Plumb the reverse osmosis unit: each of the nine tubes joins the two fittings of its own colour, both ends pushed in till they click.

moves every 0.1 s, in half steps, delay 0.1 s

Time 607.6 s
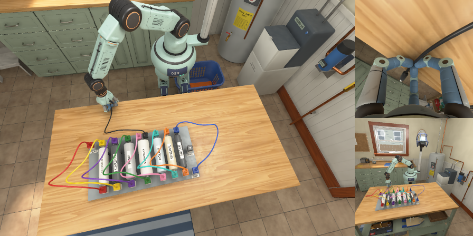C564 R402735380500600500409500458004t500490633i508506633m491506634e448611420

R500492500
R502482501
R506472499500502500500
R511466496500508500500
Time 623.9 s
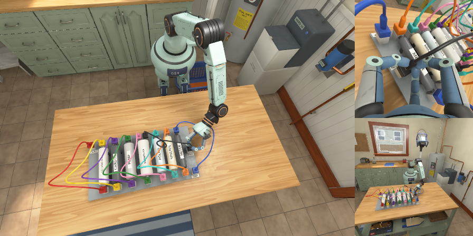C564 R522715311444550434422497563007t500483631i507506630m495507630e534616403

R504512505513498490500
R504520505
R505528506
R504528505
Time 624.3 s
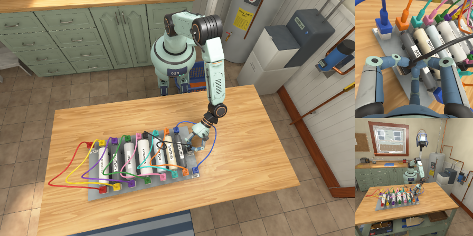C564 R522716311449559438422497563007t500482631i508505630m496507629e532614403

R502528504t500522485i479488478m515487479
hold
R502522504
R500516503504500501500
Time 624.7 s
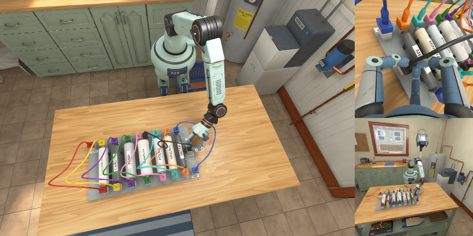C564 R522717311449560438422498562007t500483631i509505629m498507629e532614403

R500504503
R500500503
hold
hold
